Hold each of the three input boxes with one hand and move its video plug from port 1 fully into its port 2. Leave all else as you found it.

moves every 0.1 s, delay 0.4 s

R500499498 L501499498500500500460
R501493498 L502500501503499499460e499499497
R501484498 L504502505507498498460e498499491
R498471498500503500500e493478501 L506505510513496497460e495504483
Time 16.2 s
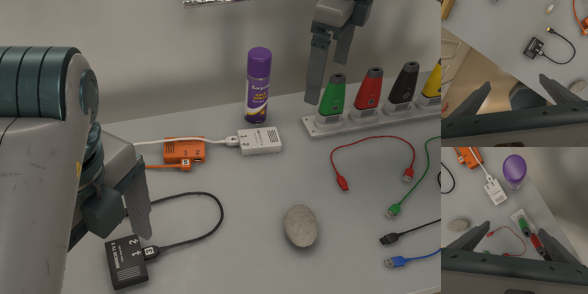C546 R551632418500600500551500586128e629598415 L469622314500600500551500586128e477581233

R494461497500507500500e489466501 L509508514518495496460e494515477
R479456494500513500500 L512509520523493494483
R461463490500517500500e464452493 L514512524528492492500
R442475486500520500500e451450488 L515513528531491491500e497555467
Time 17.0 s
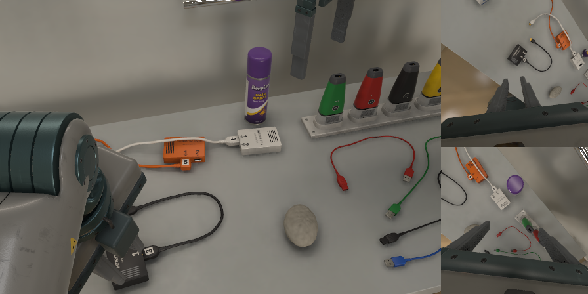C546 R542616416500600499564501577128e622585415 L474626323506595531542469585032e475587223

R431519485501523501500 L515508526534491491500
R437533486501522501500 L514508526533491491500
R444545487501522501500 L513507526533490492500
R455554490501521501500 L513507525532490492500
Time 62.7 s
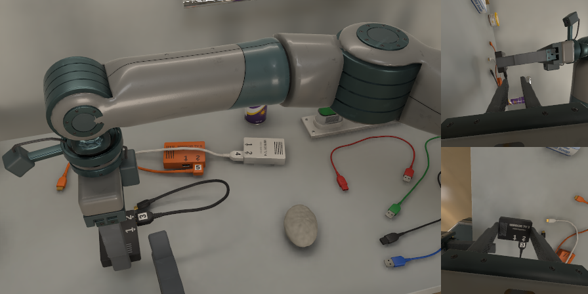C546 R465649342500600499476501597079e549584361 L482637334468501595500400501032e528680203

R502517500e498507498
Re498503498
R501503500
hold
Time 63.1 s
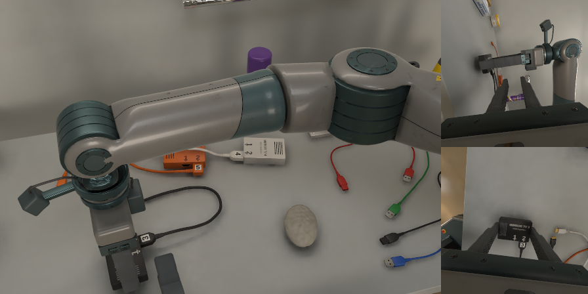C546 R465662341501600499468501595079e549592361 L484637327469500595500400500032e530680194

hold
hold
R501500499500500500519
R502498499
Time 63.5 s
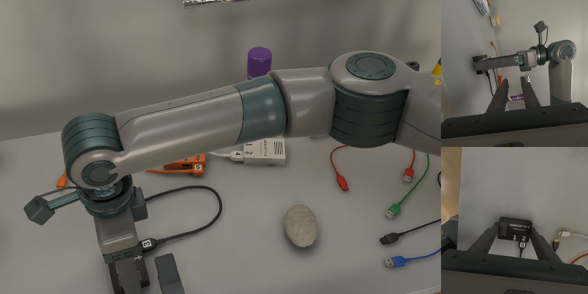C546 R466665342500600500467500595079e549594361 L484637327469500595500400500032e530680194

R502491499
R502480500
R501467500
R502459500
R502455500
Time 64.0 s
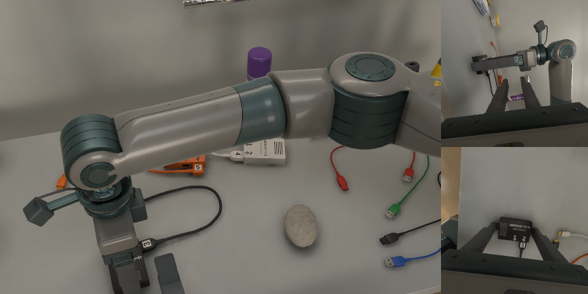C546 R465665341500600500467500595098e549594360 L484637327469500595500400500032e530680194

R502457500
R502463500
R502470500e498481495
R501481500
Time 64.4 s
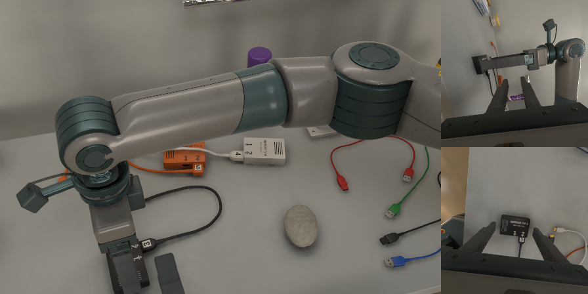C546 R465657341500600500467500595098e549589361 L484637327469500595500400500032e530680194

hold
hold
L501499500
hold
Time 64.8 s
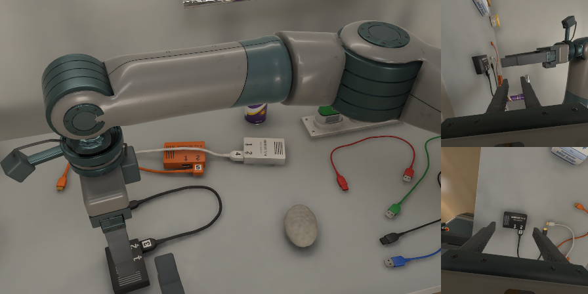C546 R466643341500600500467500595098e549582361 L484637327469500595500400500032e530680194

hold
hold
hold
R502499500
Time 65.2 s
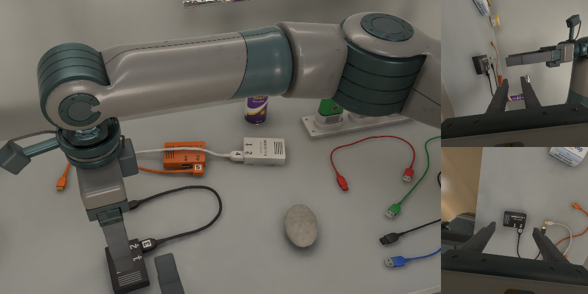C546 R465641341500600500467500595098e549580361 L484637327469500595500400500032e530680194

hold
hold
hold
hold
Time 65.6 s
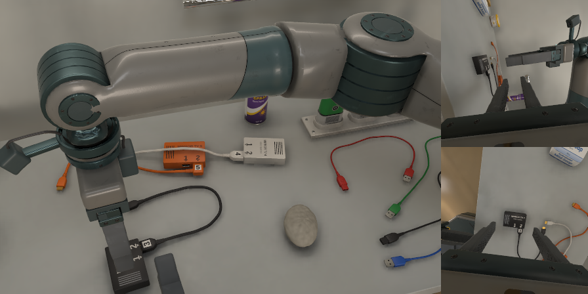C546 R465641341500600500467500595098e549580361 L484637327469500595500400500032e530680194

hold
hold
hold
hold
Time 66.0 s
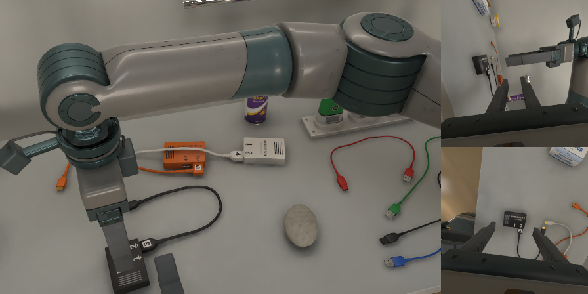C546 R465641341500600500467500595098e549580361 L484637327469500595500400500032e530680194

done
